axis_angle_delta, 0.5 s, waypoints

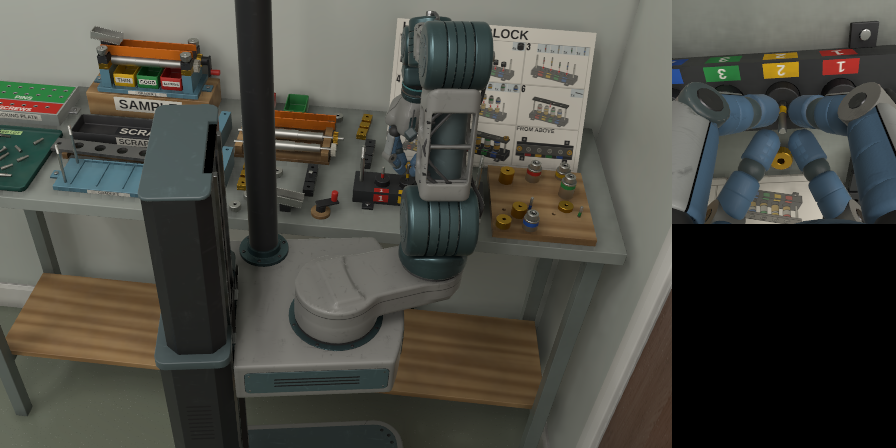R 231 362 83, 0 1 -100, -52 85 1, 18, tips 0 -18 157, 18 0 157, 0 18 157, -18 0 157. Base. Camera -25 -837 963, 7 75 -65, 100 -7 3

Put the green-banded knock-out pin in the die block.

position: 1.1 -0.6 3.2; rotation: 0.00 0.00 -1.00 3.5; gripper: 1.8; thumb: 0.0 0.0 0.0; index: 0.0 0.0 0.1; middle: 0.0 0.0 0.1; ring: 0.0 0.0 0.1
base: 0.0 0.0 0.0
